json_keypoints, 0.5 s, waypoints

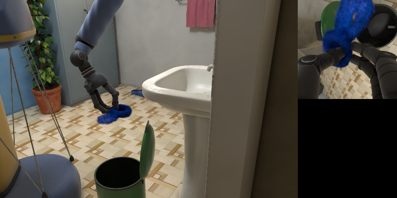R 513 -236 670, 46 -25 -85, -76 39 -52, 7, tips 0 -15 176, 15 15 178, -15 15 178. Camera 485 -1232 1084, 18 92 -36, 98 -21 -3
{"arm": {"points": [458.0, -206.4, 772.2, 523.4, -241.2, 676.8, 502.5, -230.6, 662.6], "thumb": [0.0, -14.8, 176.1], "index": [15.2, 15.4, 178.0], "middle": [-15.2, 14.8, 177.9]}}

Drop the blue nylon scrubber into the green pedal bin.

{"arm": {"points": [455.4, -212.9, 647.7, 518.0, -240.4, 548.6, 502.0, -233.4, 538.6], "thumb": [0.0, -4.8, 172.1], "index": [15.2, 6.5, 175.1], "middle": [-15.2, 7.1, 175.2]}}
